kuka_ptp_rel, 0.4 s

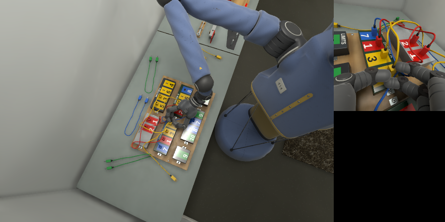R joints 111 42 -125 142 -55 -58 -116, 679 -151 911, 78 14 -61, 31 -93 19, 0, tips 0 -8 154, 15 20 164, -15 0 154. Torso joints 606. Base. Camera 768 131 2005, -8 -31 -95, -92 39 -5

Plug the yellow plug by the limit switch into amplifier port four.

PTP_REL {A1 0.55, A2 0.06, A3 0.08, A4 0.27, A5 -0.54, A6 0.43, A7 0.59}
